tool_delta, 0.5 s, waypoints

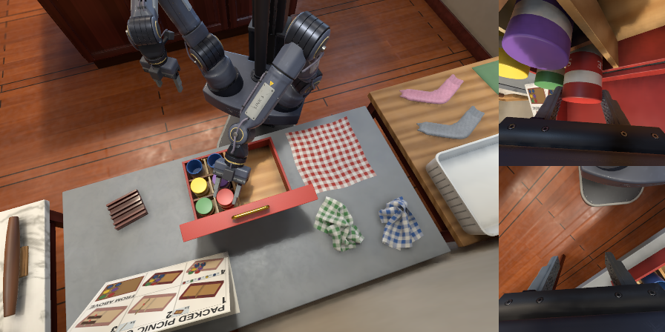R -298 720 608, 0 100 0, 95 0 -31, 70. L -94 816 222, -27 64 -72, 94 0 -35, 57. Base. Camera 1730, -2 93 38, 100 2 0

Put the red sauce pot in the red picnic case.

R500500500 L510500508500500500490 B500500500
